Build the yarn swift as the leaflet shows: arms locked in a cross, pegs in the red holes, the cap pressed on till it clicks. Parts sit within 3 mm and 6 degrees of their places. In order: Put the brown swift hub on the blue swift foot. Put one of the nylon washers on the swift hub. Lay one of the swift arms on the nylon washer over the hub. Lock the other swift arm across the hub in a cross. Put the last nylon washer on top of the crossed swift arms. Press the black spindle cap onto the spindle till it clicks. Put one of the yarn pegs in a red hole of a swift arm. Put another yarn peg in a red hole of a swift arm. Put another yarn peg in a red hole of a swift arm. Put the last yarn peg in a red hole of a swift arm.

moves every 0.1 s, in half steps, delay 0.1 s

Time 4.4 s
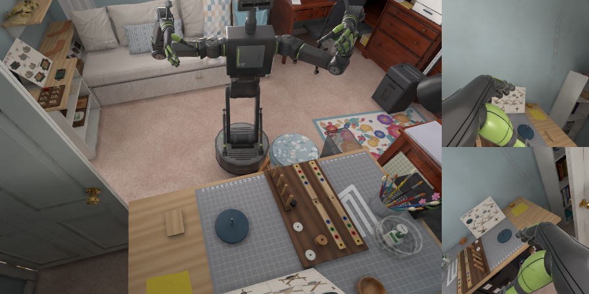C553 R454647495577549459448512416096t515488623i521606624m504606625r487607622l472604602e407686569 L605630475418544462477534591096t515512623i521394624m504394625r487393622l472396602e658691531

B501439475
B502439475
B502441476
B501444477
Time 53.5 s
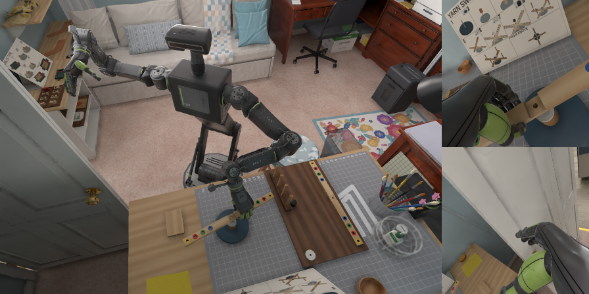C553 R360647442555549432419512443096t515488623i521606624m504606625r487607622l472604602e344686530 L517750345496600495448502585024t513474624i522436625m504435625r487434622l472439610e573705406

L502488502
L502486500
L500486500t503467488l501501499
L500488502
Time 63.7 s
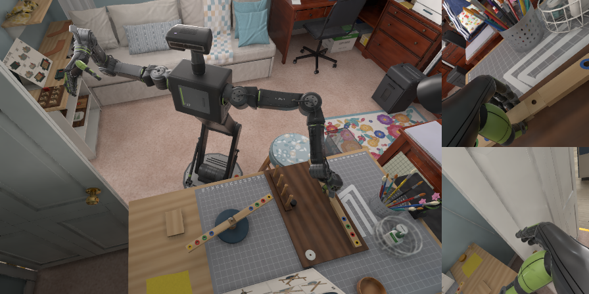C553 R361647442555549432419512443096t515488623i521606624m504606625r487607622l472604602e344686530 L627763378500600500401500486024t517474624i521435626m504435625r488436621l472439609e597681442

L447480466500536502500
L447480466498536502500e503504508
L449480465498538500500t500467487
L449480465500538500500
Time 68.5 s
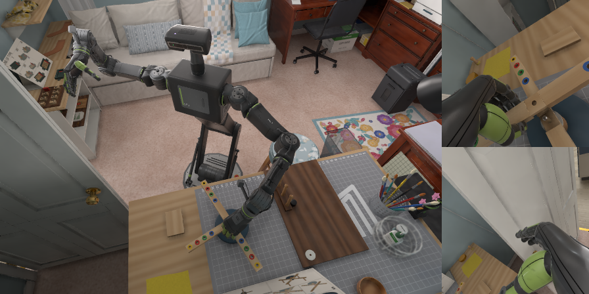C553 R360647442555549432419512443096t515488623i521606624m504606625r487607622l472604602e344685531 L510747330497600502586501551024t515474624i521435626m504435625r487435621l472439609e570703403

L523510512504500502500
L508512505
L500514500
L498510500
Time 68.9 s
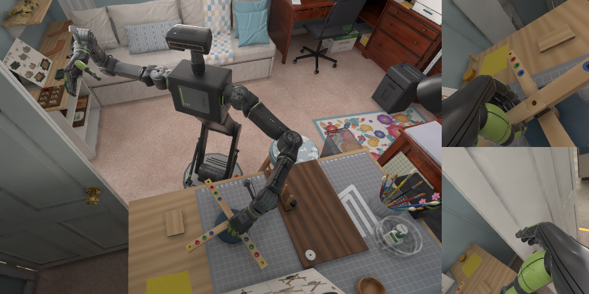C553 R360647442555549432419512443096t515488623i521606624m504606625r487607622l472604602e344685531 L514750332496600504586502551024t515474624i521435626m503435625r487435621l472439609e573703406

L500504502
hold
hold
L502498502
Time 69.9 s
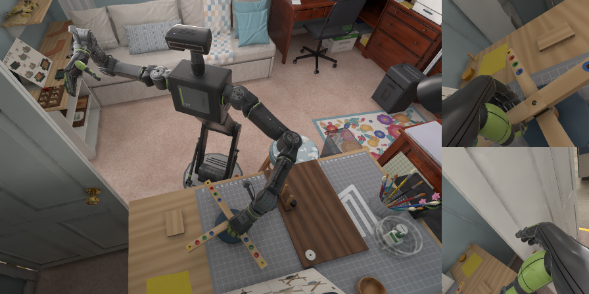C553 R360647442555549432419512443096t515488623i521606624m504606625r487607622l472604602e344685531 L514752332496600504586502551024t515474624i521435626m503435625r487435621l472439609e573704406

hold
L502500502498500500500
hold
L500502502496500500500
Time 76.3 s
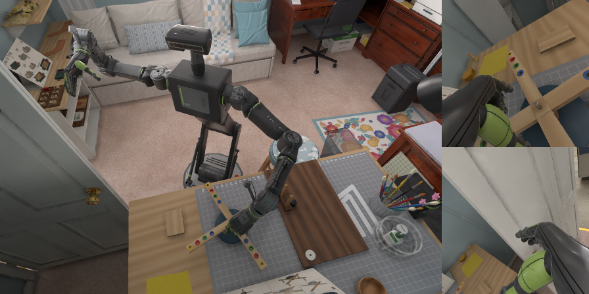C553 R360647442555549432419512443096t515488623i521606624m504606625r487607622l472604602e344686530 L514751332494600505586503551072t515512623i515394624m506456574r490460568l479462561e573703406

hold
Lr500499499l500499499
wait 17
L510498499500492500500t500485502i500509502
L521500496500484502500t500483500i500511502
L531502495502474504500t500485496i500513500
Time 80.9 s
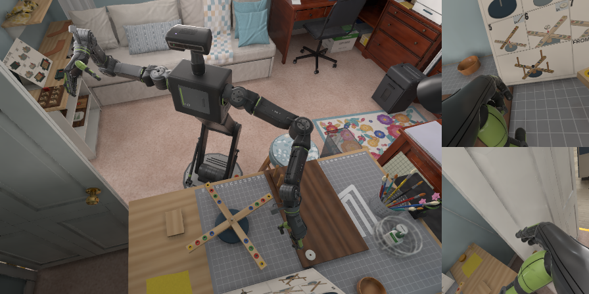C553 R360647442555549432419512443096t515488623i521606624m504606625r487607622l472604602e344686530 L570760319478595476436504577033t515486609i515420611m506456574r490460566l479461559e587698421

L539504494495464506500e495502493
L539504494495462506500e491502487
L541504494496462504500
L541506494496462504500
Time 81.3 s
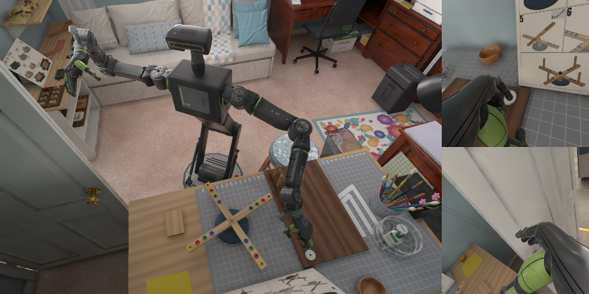C553 R360647442555549432419512443096t515488623i521606624m504606625r487607622l472604602e344686530 L577761317481593469419503559033t515486609i515420611m506456574r490460566l479461559e585699419

L539504494496462504500
L539504492496462504500
L537504492496464504500
L537504494496464504500
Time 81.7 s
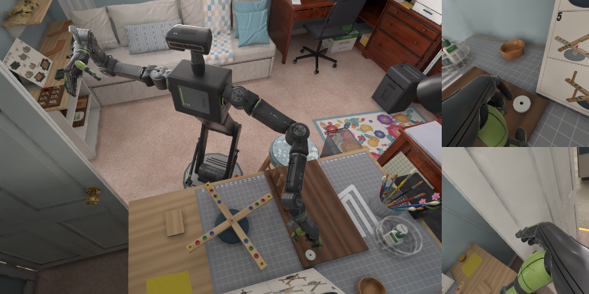C553 R360647442555549432419512443096t515488623i521606624m504606625r487607622l472604602e344686530 L587763314489591461405502531033t515486609i515420611m506456574r490460566l479461559e582702415

L535504495496466504500
L526502497496474502500
L518500498498482502500
L510500501
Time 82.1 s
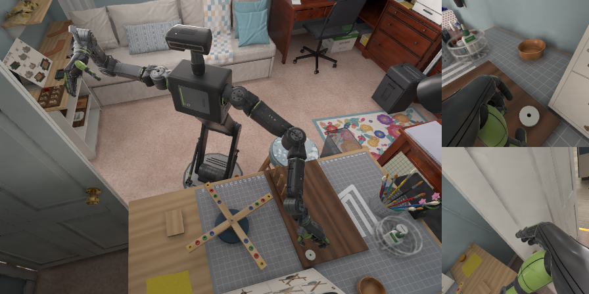C553 R360647442555549432419512443096t515488623i521606624m504606625r487607622l472604602e344686530 L593764313495590457401501513033t515486609i515420611m506456574r490460566l479461559e579704412

hold
hold
hold
L499510492500492500500
L496524483500486500500
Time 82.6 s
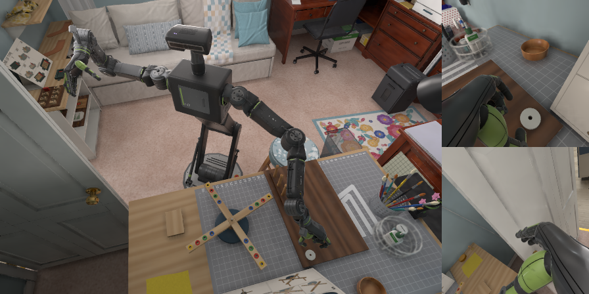C553 R360647442555549432419512443096t515488623i521606624m504606625r487607622l472604602e344686530 L594764313496590457400500510033t515486609i515420611m506456574r490460566l479461559e576706410

L494530477500484500500
L498530480498484498500
L497526488498490498500
L499522494
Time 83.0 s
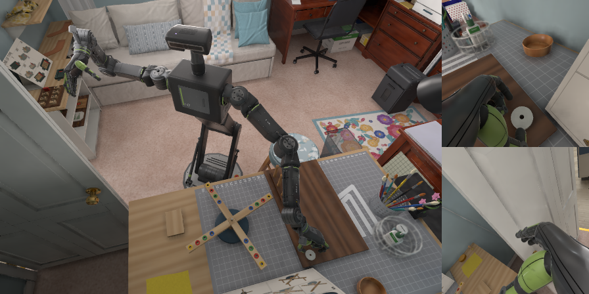C553 R360647442555549432419512443096t515488623i521606624m504606625r487607622l472604602e344686530 L594770308500590456400500500033t515486609i515420611m506456574r490460566l479461559e568710404

L500520498500498500500
L500520500
L500510500
L500510500
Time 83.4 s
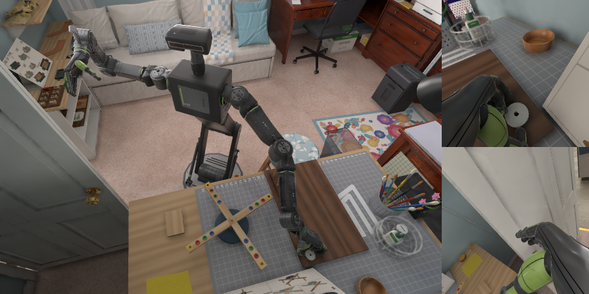C553 R360647442555549432419512443096t515488623i521606624m504606625r487607622l472604602e344686530 L594774307501590456400500497033t515486609i516420610m506456574r490460566l479461559e564713402

Lt500495498i500505498
hold
hold
Lt500495499i501505499
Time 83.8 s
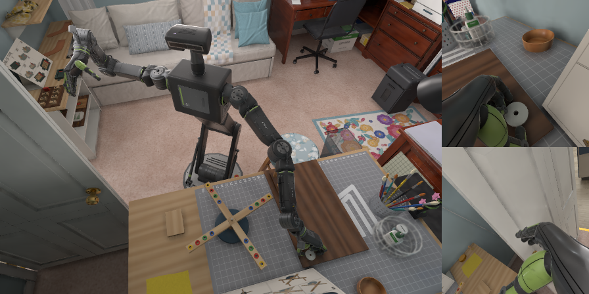C553 R360647442555549432419512443096t515488623i521606624m504606625r487607622l472604602e344686530 L594775307502590456400500497028t516483607i516424608m506456574r490460566l479461559e563713401

Lt500495500i501505500
Li501505500
Li500502500
Lt499500500m500500499
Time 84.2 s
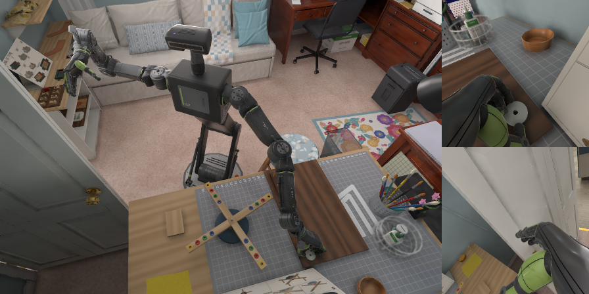C553 R360647442555549432419512443096t515488623i521606624m504606625r487607622l472604602e344686530 L593775307501590456400500497023t517480606i517428608m506456574r490460566l479461559e563713401

Lt499498499i500503498m500500497r500500498l500500498
Lr500500497
Lt500496499i501504499m500500497l501500497
Li501505499m500500497r500500497
Lt499495499i501506499m500500497r500500497l501499498
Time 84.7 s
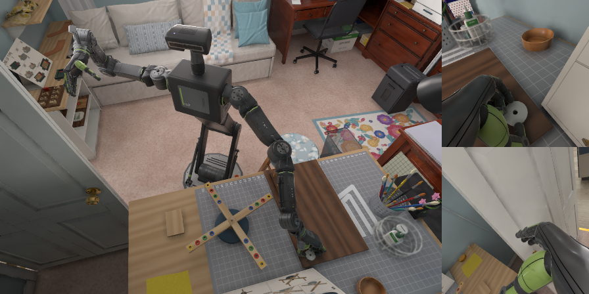C553 R360647442555549432419512443096t515488623i521606624m504606625r487607622l472604602e344686530 L593775307501590456400500497022t517479606i517428607m506456571r490460563l479461557e563713401

Li501507498m500500497l500500498
Lt499494499m500500497r500500497l500500498
L502496502m500500497l500500498
L502486502
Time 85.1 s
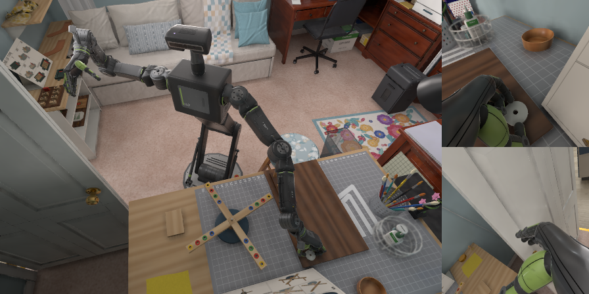C553 R360647442555549432419512443096t515488623i521606624m504606625r487607622l472604602e344686530 L593775307501590456400500497022t517479606i517428607m506456567r491460560l479461554e563713401

L502476502t500495498m500500497r499499498l500499498
L500470504t500497499i500504499m500499498
L493472505t501498499i500503499m500499500r499498499l500499499
L487478509500502500500m500500502r500499501l500499501
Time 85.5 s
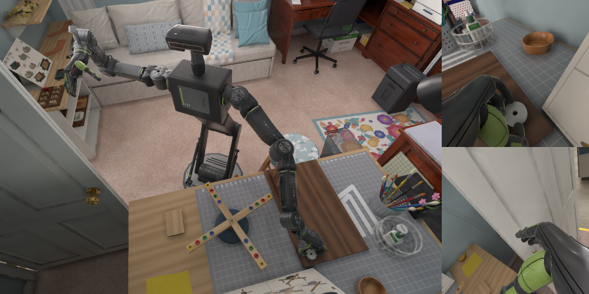C553 R360647442555549432419512443096t515488623i521606624m504606625r487607622l472604602e344686530 L594772307502590456400500497022t516479607i517429607m506456564r490459558l479460552e565711402

L474482515500506500500t500497499i500504499l500500501
L455482526500508500500e536482524
L438480536500510500500
L423478544500514500500i501504499
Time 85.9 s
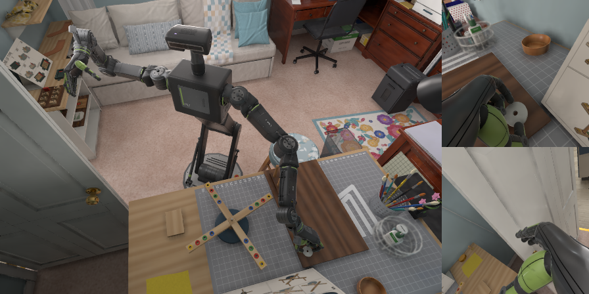C553 R360647442555549432419512443096t515488623i521606624m504606625r487607622l472604602e344686530 L588768310500590456400501501021t517478607i517429608m506456566r490458559l478459553e571709406

L413476547500516502500t500496499i501505499
L409474549500516502500m500500499r500499499l501499499
L409474549500516500500t500495498i500506498m500500498r500499498
L409476549500516500500i501507498
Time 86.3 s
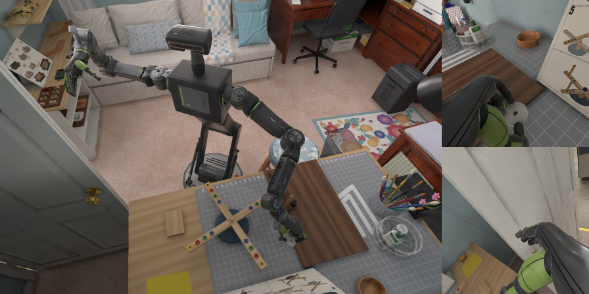C553 R360647442555549432419512443096t515488623i521606624m504606625r487607622l472604602e344686530 L567762321495590456401501513021t517478607i517430608m506456565r490458558l479459552e579705412

L409476549502516502500t500494498m500499498l500500499
L411476549502516502500r500499499e500492498
L410476551500516500500i501507497e495496493
L408474551500516500500e493498491
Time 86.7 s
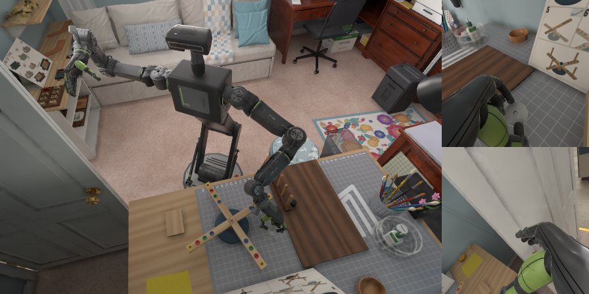C553 R360647442555549432419512443096t515488623i521606624m504606625r487607622l472604602e344686530 L548758331490590457403501524021t517478607i517430608m506455563r490457557l478459551e579704412

L407476549500516502500
L409476549500516502500
L413476547502516500500
L417476544502514500500
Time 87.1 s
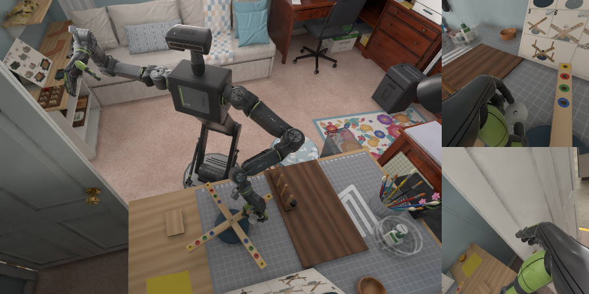C553 R360647442555549432419512443096t515488623i521606624m504606625r487607622l472604602e344686530 L528753342485590459407501536021t517478607i517430608m506455563r490457556l478459551e575706409

L430480537500512500500
L449486529500508502500
L470492519500506502500t501495498i501506498
L489496509t500497498i500504498
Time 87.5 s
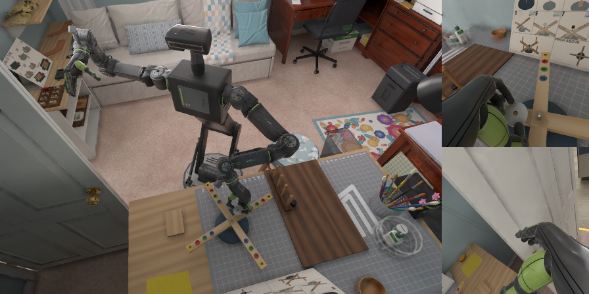C553 R360648442555549432419512443096t515488623i521606624m504606625r487607622l472604602e344686530 L515750348482590460409501542021t517478607i517430608m506455563r490457556l478459551e571708405

Lt500498499i500503499m500501501r500501501l500500501
Lm500501502r500501502
Lm500501503l501501502
hold
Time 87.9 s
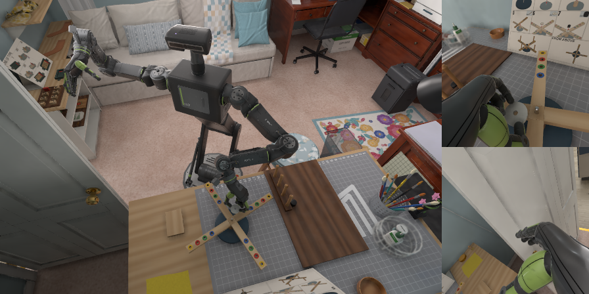C553 R360647442555549432419512443096t515488623i521606624m504606625r487607622l472604602e344686530 L513749349481590460410500543021t517478607i517429608m506456564r490457557l478459552e570709405

L500498500500500498500
L493500487505500494500
L487502471507500493500
L482504462507500491500
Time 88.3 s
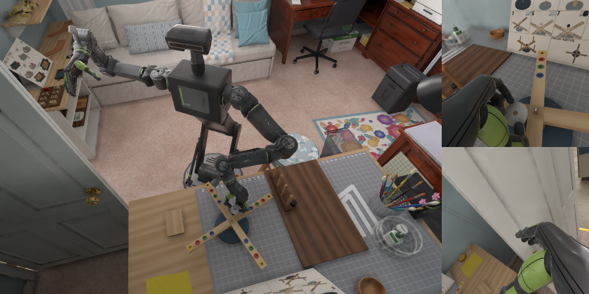C553 R360647442555549432419512443096t515488623i521606624m504606625r487607622l472604602e344686530 L512750347484591462410502543021t517478607i517429608m506456566r490458559l479460553e566710402

L482506464507500491500e460502474
L489506475505500492500
L497504488
L502506496i501504499m500500501r500501501l500500501
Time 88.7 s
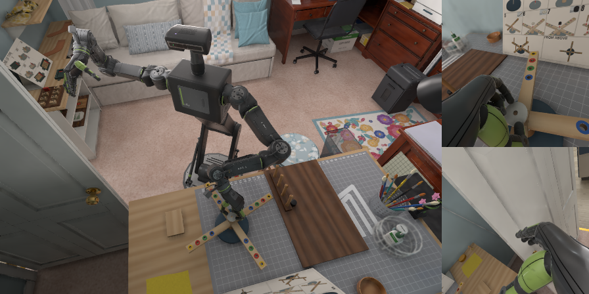C553 R360648442555549432419512443096t515488623i521606624m504606625r487607622l472604602e344686530 L509751341489593466410505544021t517478607i517429608m506456566r490458559l479460553e561710399

L504508498
L504510500
L502510500
hold
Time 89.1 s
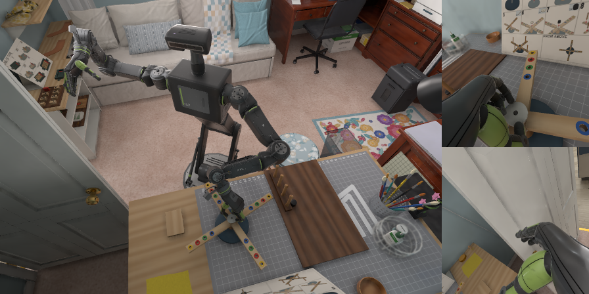C553 R360647442555549432419512443096t515488623i521606624m504606625r487607622l472604602e344686530 L509753340489593466410505544021t517478607i517429608m506456567r490459560l479460554e560711399

hold
hold
L502508502
L502518502
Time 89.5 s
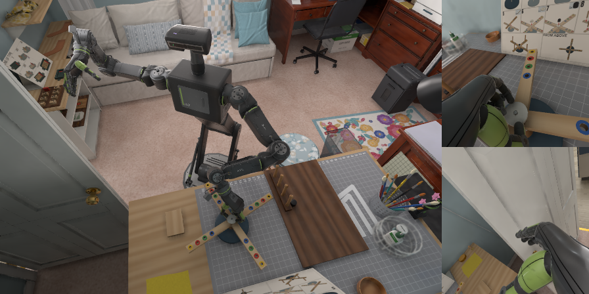C553 R360647442555549432419512443096t515488623i521606624m504606625r487607622l472604602e344686530 L509754340489593466410505544021t517478607i517429608m506456567r490459560l479460554e560711399

L502520502
L502512500
L502506502
hold
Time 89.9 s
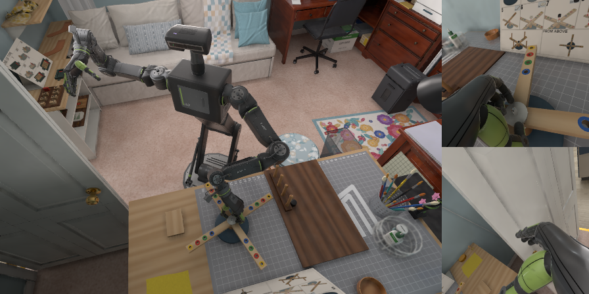C553 R360647442555549432419512443096t515488623i521606624m504606625r487607622l472604602e344686530 L509758340489593466410505544021t517478607i517429608m506456567r490459560l479460554e560713399

L502500502t499498499i500504498
Lt499497499i500505498m500500499r500500499l500500499
hold
Lt500499503i500502504
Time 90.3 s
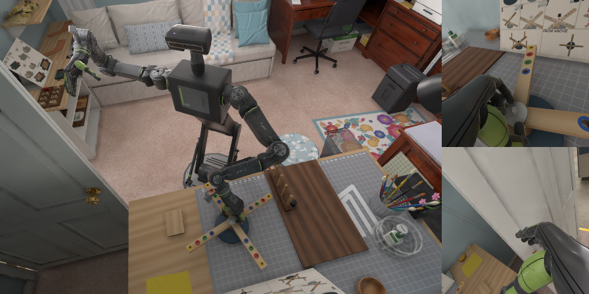C553 R360647442555549432419512443096t515488623i521606624m504606625r487607622l472604602e344686530 L509758340489593466410505544021t517478607i517429608m506456567r490459559l479460554e560713399

Lt501506512i498490514m500500502r500500501
Lt498520517i497473516m500501505r500500502l501500502
Lt495529514i497466511m500501507r500502504l500500502
Lt499529506i499470504m500500506r500503504l500501505
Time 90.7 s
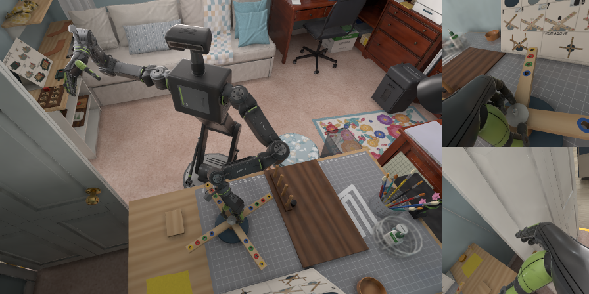C553 R360647443555548432419512443096t515488623i521606624m504606625r487607622l472604602e344686530 L509756340489593465410506543027t518482618i516425620m506456568r490459560l479460554e560712399

Lt500515499i501486499r500502503l500501504
Lt501507498r500500502l501501504
Li501499500
Lr500499501l500500501
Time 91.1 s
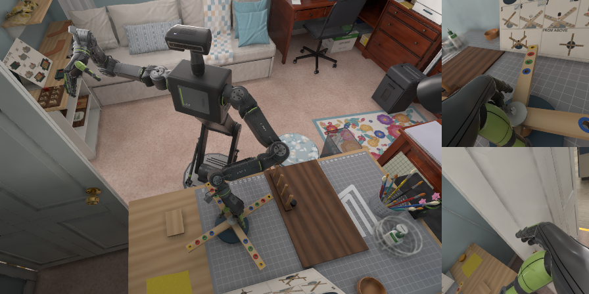C553 R360648441555549432419512443096t515488623i521606624m504606625r487607622l472604602e344686530 L510759339489594466410505543070t516511624i515395624m506456574r490461564l479461559e560713399

Lr500499501
hold
L502496500r500499501
L504476500
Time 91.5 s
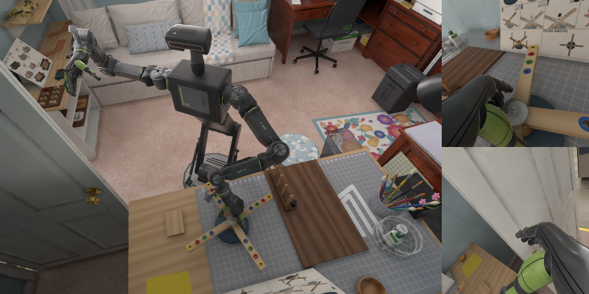C553 R360647442555549432419512443096t515488623i521606624m504606625r487607622l472604602e344686530 L510758340489593466410505544072t515512623i515394624m506456574r491460565l479461560e560713399

L510452503t500489502i500506502
L527432509498508502500t500483502i500512502
L547422517496516504500i500512501
L570426523495520506500t499489500i499511500e585444553
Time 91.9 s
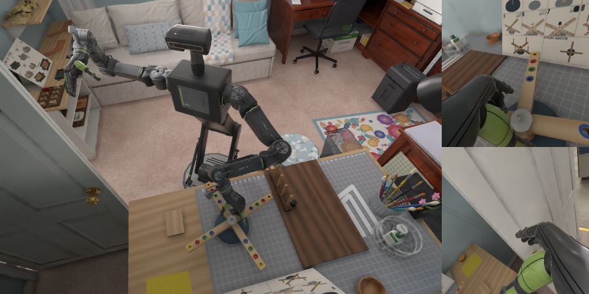C553 R360648442555549432419512443096t515488623i521606624m504606625r487607622l472604602e344686530 L512750340488593466411505545060t516503625i515401626m506456574r491459566l479461560e564709400

L586440527495522506500t499490499i499510499e599440576
L595458530493526505500t500488500i500512500e602434601
L599474532493528507500t500495500i500512500
L603486533495528508500t500496500i500505500
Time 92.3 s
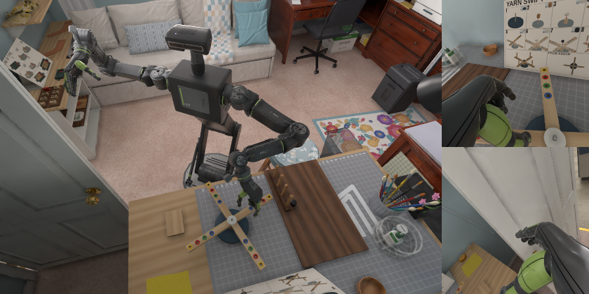C553 R360647442555549432419512443096t515488623i521606624m504606625r487607622l472604602e344686530 L528737346479591465420504559038t515488624i515416625m506456574r491459566l479461560e584697416

L605492535495528508500t500498500i500504500
L605496537497528508500
L605500535497526508500t500501500
L605504535495526510500t501494499i501508499m500500499r499500499l500500499
